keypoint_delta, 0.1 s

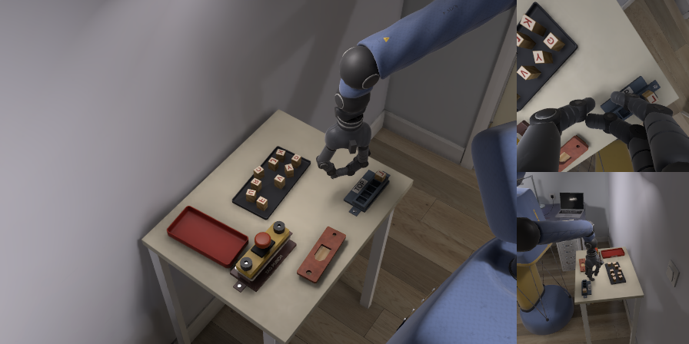R 182 1213 989, 0 100 0, 99 0 16, 6, tips 0 -24 177, 15 22 178, -15 -15 154. Camera 1294, -2 77 63, 100 3 0

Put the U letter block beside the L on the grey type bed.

R423500489502499505494499494t500500500i500499500m500500499
